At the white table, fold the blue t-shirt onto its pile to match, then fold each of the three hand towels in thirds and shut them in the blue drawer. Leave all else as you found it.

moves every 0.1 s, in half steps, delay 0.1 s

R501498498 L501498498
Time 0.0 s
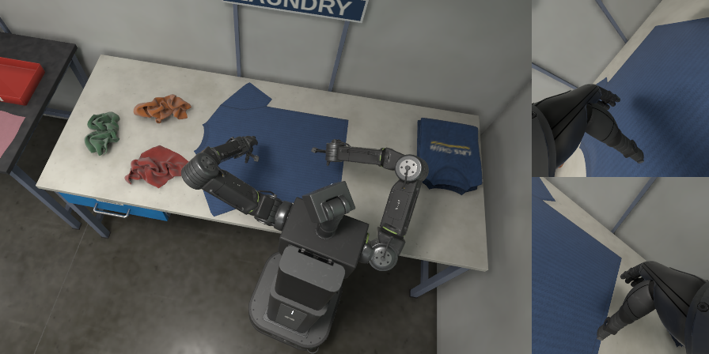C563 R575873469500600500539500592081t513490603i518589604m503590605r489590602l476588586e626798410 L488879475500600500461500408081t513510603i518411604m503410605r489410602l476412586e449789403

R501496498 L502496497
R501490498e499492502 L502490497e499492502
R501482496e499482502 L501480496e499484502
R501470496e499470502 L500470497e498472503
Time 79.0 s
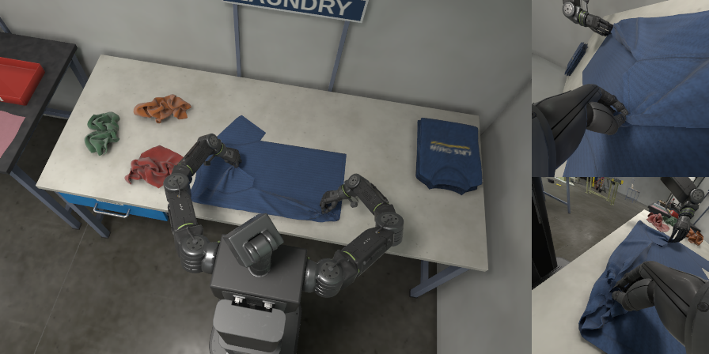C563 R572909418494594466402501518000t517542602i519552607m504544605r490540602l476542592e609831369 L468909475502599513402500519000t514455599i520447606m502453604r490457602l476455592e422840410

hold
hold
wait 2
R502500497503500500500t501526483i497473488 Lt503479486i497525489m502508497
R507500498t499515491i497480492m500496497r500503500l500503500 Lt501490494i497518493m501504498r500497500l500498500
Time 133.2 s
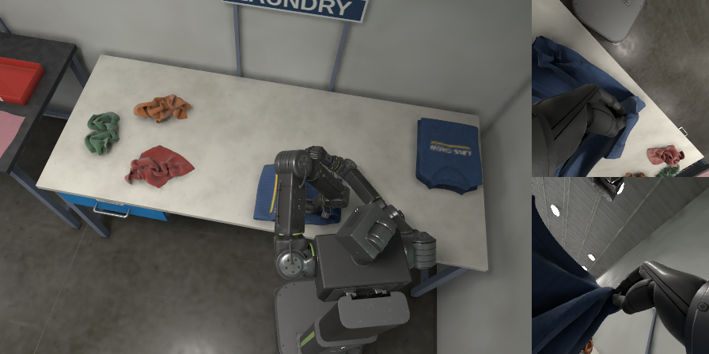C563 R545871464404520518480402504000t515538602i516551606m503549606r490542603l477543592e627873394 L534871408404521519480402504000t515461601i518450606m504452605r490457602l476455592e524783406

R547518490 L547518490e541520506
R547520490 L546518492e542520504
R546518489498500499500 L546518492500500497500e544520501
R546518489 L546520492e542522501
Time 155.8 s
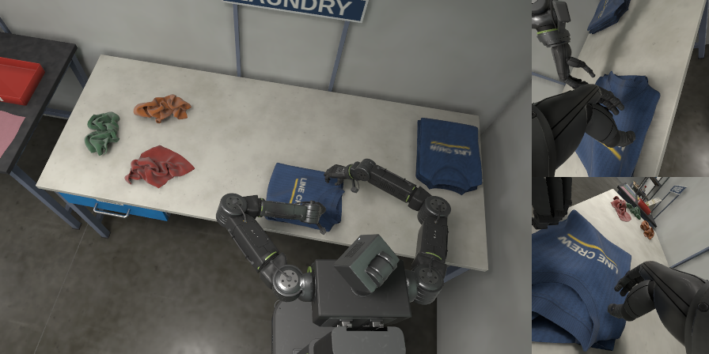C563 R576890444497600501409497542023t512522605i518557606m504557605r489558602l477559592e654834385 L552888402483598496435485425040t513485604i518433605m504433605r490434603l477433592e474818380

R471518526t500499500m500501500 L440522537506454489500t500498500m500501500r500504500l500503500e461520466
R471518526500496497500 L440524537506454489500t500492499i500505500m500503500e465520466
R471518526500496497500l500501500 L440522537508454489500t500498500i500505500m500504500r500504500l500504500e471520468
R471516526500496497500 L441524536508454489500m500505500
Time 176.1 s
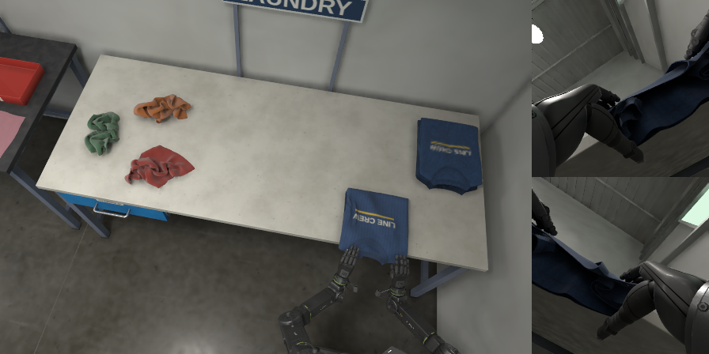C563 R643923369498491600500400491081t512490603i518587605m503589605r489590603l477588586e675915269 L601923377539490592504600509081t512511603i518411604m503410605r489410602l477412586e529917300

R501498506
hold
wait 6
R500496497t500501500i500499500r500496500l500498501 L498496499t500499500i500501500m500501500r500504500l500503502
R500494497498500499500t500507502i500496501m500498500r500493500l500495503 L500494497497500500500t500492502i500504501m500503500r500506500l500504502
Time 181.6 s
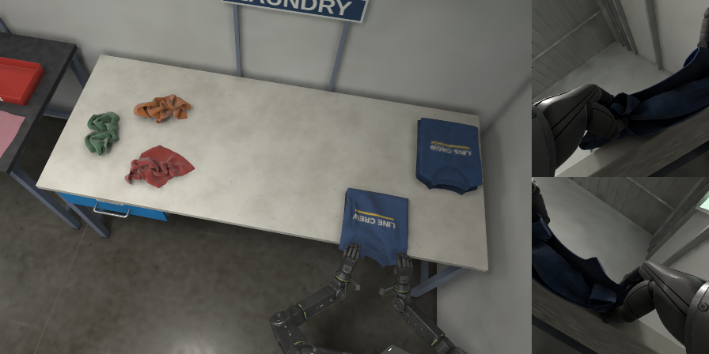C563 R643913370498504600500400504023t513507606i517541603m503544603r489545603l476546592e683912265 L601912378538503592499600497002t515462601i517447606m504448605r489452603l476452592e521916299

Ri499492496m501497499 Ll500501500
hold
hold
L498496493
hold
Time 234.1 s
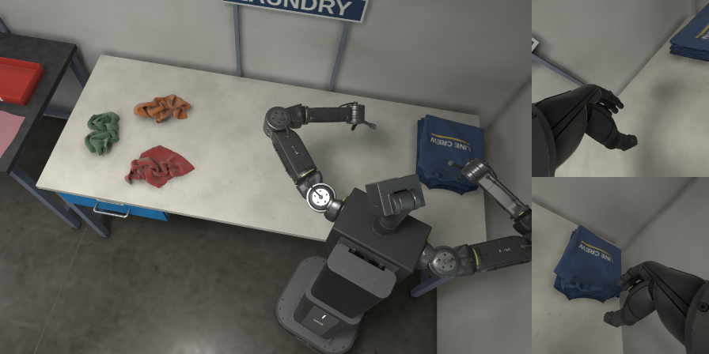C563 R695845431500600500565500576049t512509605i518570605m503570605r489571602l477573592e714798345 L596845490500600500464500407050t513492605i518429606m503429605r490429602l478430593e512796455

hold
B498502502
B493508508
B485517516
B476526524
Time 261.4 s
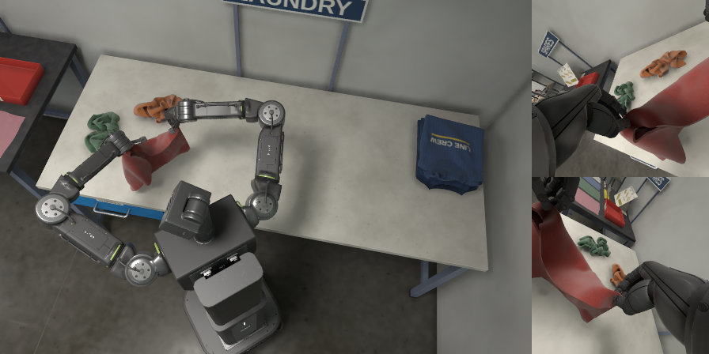C563 R415830476500600500428500569000t512537602i516550605m503548604r489543602l477546592e508786454 L372830451500600500550500414001t515465603i518451605m504452605r490458601l477455592e346780364

R501468496500504500500t504522488 L500470497
hold
L501496498
hold
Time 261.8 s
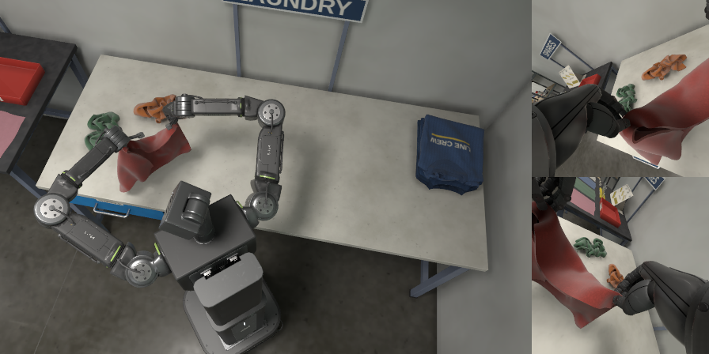C563 R415824476500600500430500571000t512537602i516550605m503548604r489543602l477546592e507782453 L371824451500600500550500413001t515465603i518451605m504452605r490458601l477455592e347777363

hold
hold
L502498497
L502500497
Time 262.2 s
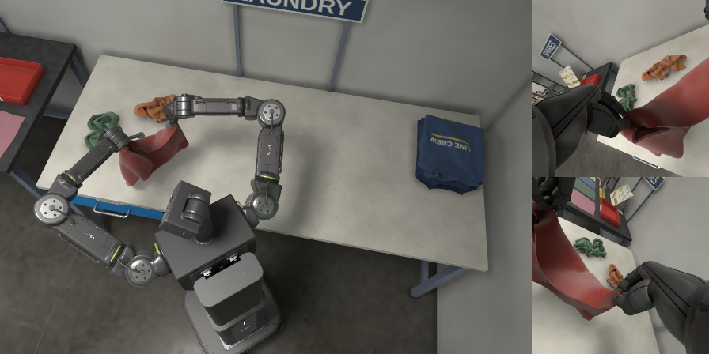C563 R415824476500600500430500571000t512537602i516550605m503548604r489543602l477546592e507782453 L372824451500600500550500413001t515465603i518451605m504452605r490458601l477455592e347777363

hold
hold
L502498497
hold
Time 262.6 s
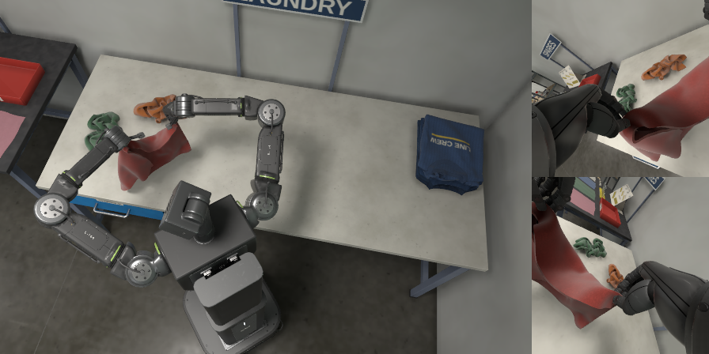C563 R415824476500600500430500571000t512537602i516550605m503548604r489543602l477546592e507782453 L372825451500600500550500413001t515465603i518451605m504452605r490458601l477455592e347777363

hold
hold
hold
hold
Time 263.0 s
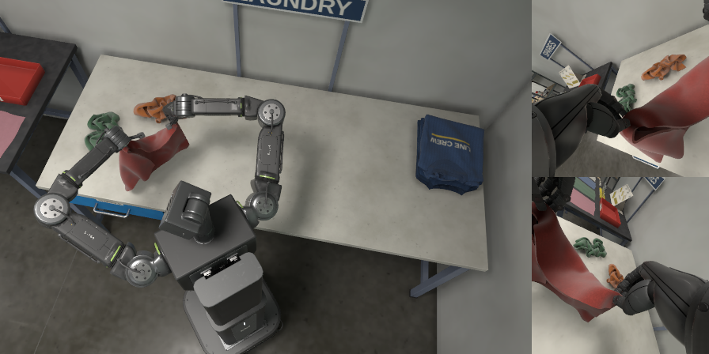C563 R415824476500600500430500571000t512537602i516550605m503548604r489543602l477546592e507782453 L372824451500600500550500413001t515465603i518451605m504452605r490458601l477455592e347777363

hold
B498496495
B494488486
B489478476
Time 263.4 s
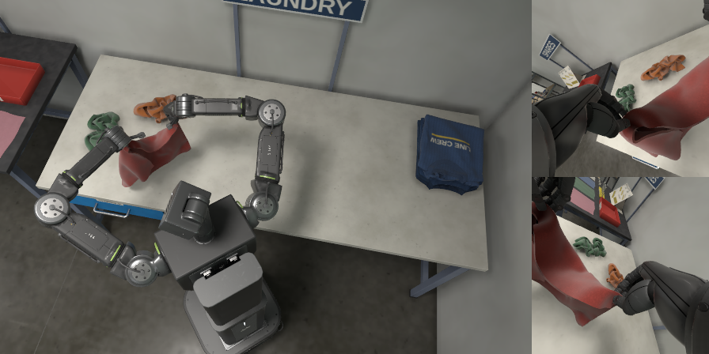C563 R416825476500600500430500572000t512537602i516550605m503548604r489543602l477546592e508782453 L373825452501600500549500413001t515465603i518451605m504452605r490458601l477455592e348777363

B484470466
B480462456
B476455448
B472449442
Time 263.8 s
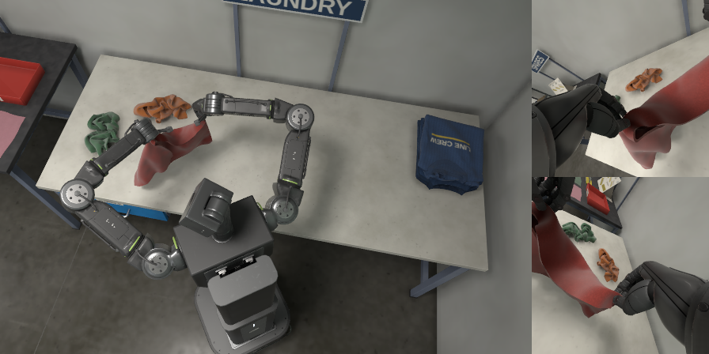C563 R447824481500600500438500579000t512537602i516550605m503548604r489543602l477546592e532782448 L401824461500600500539500408001t515465603i518451605m504452605r490458601l477455592e363776374

B469445436
B467441431
Ll500501500 B466439428
B465437427
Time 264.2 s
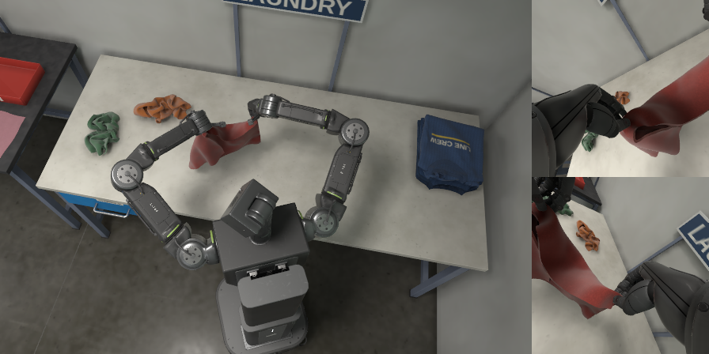C563 R500824480500600500454500589000t512537602i516550605m503548605r489543602l477546592e576782434 L452825469500600500521500402001t515465603i518451605m504453605r490458601l477455592e397777391

B465438427
B466439429
B467442432
Rt505522489 B470446437
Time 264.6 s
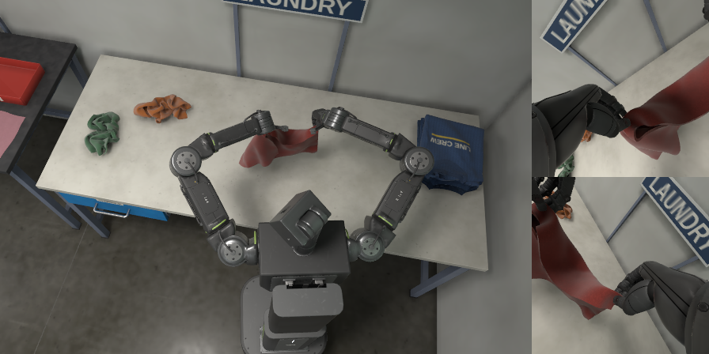C563 R565824466500600500476500597000t511537602i516549605m503548605r489543602l477546592e633782399 L515824467500600500498500400001t516465603i518451605m504453605r490458601l477456592e448777404

B473451443
Rm501493497l500499500 B477457451
Rt505522488i501483493 Li499512496 B481464459
B486472468
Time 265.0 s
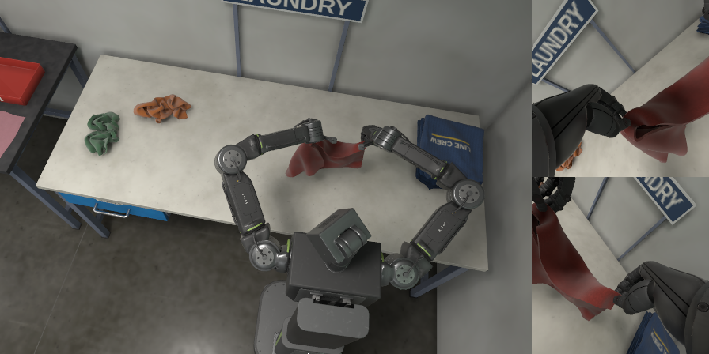C563 R600824451500600500489500599000t511537602i516550605m503549605r489543602l477545592e655782379 L551824458500600500485500401001t516465603i518451605m504453605r490458601l477456592e473777406

B490481478
Lt500482492m500506498 B495490489
hold
Lm500506497
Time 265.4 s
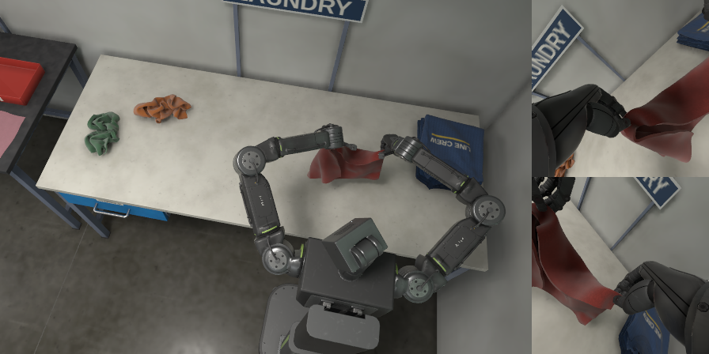C563 R614824444500600500495500600000t511537602i516550605m503549605r489543602l477545592e667782366 L565824454500600500480500402000t516465603i517451605m504453605r490458601l477456592e487777405

Lt500481491i499513495l500501500
hold
hold
hold
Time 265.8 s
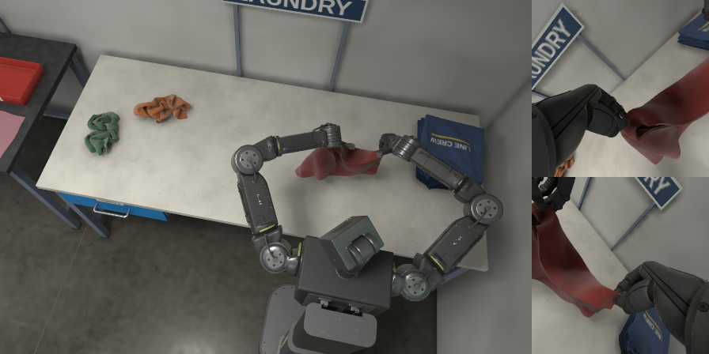C563 R613824444500600500494500600000t511537602i516550605m503549605r489543602l477545592e667782366 L564824454500600500480500402000t515465603i516451605m503454605r490458601l477457592e487777405

hold
hold
hold
hold
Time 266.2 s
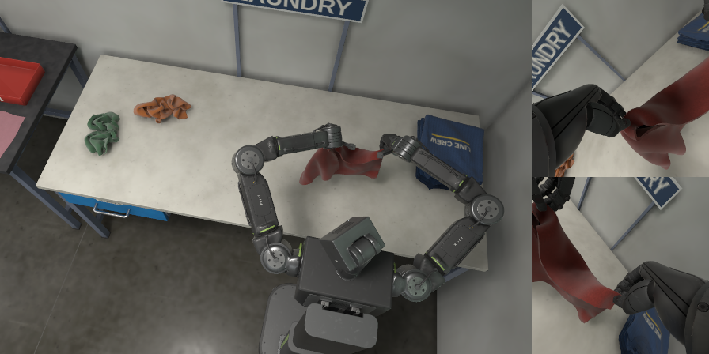C563 R613824444500600500494500600000t511537602i516550605m503549605r489543602l477545592e667782366 L564824454500600500480500402000t515465603i516451605m503454605r490458601l477457592e487777405

hold
hold
hold
hold
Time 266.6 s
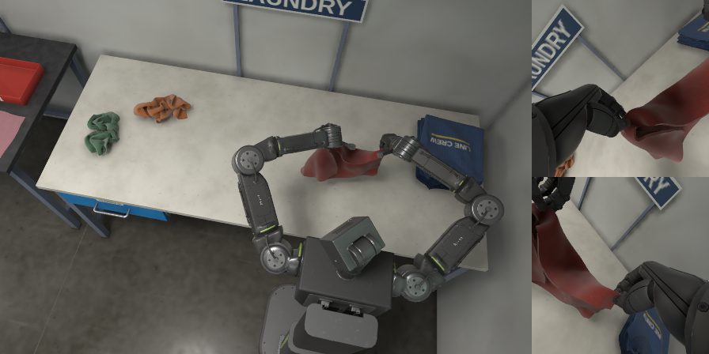C563 R613824444500600500494500600000t511537602i516550605m503549605r489543602l477545592e667782366 L564824454500600500480500402000t515465603i516451605m503454605r490458601l477457592e487777405

hold
hold
R502500507503508500500 L513500532505510496500
R506502515506514499500 L526502569511518496500
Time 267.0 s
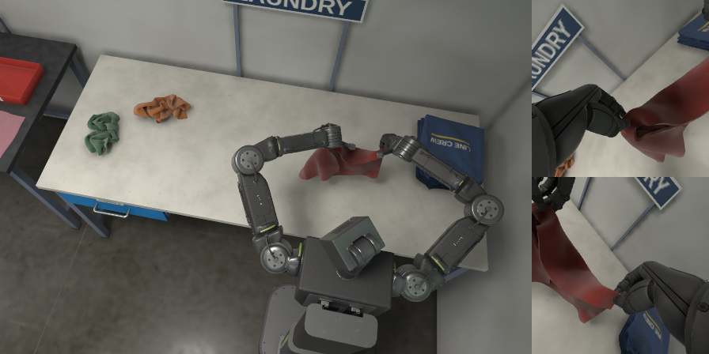C563 R613824444500600500495500600000t511537602i516550605m503549605r489543602l477545592e667782366 L564824454500600500480500402000t515465603i516451605m503454605r490458601l477457592e487777405

R510504523506520499500 L536504599515526494500
R511506526506524499500 L539506612518530493500e544538528
R510506527506524499500 L539506614519530492500e548540526
R511504526507524500500 L541506613522530491500e555542526
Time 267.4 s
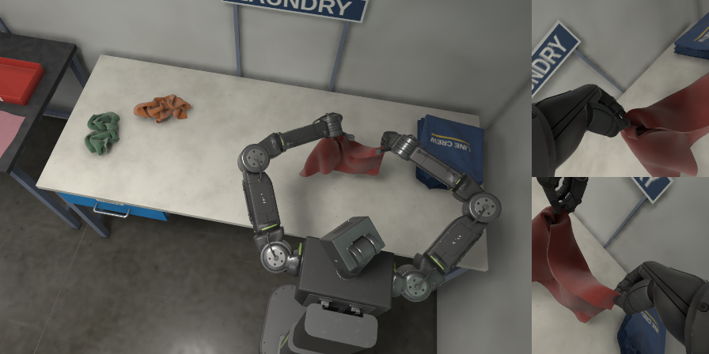C563 R615825448500600503505497600000t511537602i516549605m503549605r489543602l477545592e666782367 L570825470504600506466507406000t515465603i516451605m503454605r490458601l477457592e492781409

R511504526508524499500i500483493 L539504612522530491500
R511504526508524499500 L541504613522530491500
R511506526507524498500 L539504614522530491500
R508510523506524499500 L537510608520528490500
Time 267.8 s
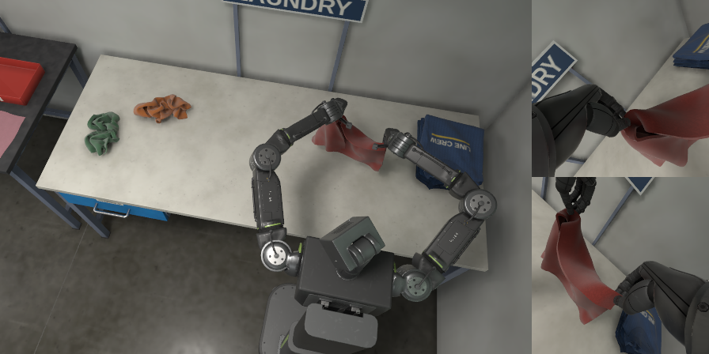C563 R616826453501600507518493598000t510537602i514549605m503549605r489543602l477545592e663782370 L577826488509598515452517414000t516465603i516451605m503454605r490458601l477457592e501788413

R498532509507518498500 L517534570516522492500
R485558494507510498500 L494562528511514496500
R474578478508504499500m501492496e498526513 L476582495507508498500e465538506
R468588473508500499500e499532514 L468588479503506500500
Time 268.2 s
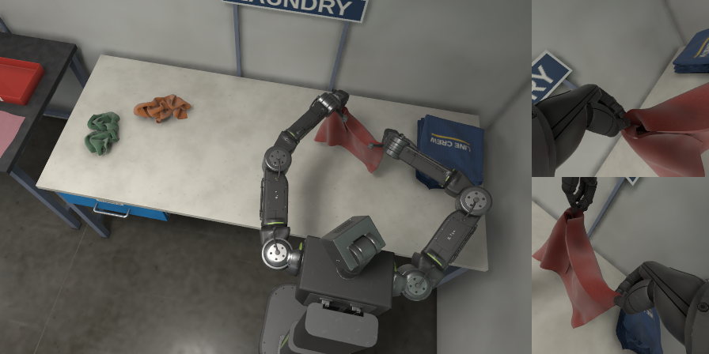C563 R616832455503599510527490596000t510537602i514549605m503549605r489543602l477545592e661784372 L580832499515597520443525422000t516464603i516451606m503454605r490458601l477457592e511798415

R466590472508500499500e495530516 L466590472
R469594472507500498500 L466592472500506500500
R469594472507500498500 L468594473
R467594470507500498500 L466592472500506500500
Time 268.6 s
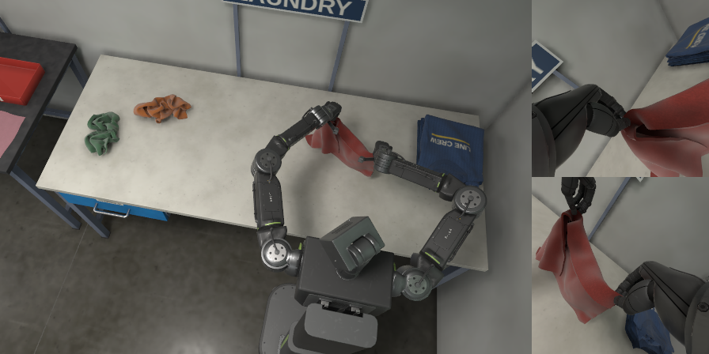C563 R611847451504599514527485595000t510537602i514549605m504549605r489543602l477545592e661788375 L574847496515597521441526424000t516464603i516451606m503454605r490458601l477457592e502802416

R456590462507500498500 L456590462
R445586454507500498500 L446586452
R433582445506498499500e461532536 L435584444
R430582443506500499500e447524541 L430584440498502499500
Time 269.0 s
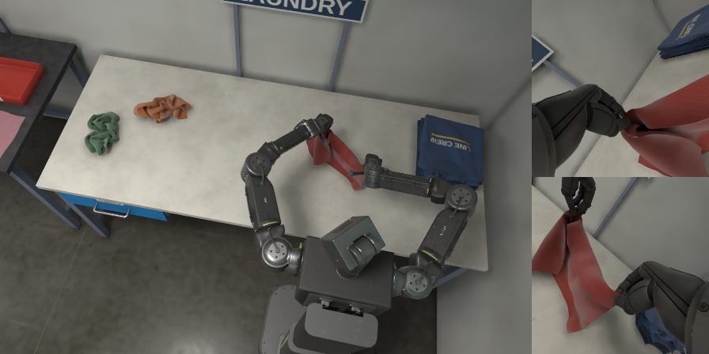C563 R604861445505598518527482594000t510537602i514549605m504550605r489543602l477545592e659796379 L568861491516597521439526425000t516464603i516451606m503454605r490458601l477457592e494808414

R429582442506500499500e435512544 L430582440498504499500
R429582442e420514547 L430582440
R430582443504500498500e410512547 L431582441
R431582441504500498500e411530543 L431582441
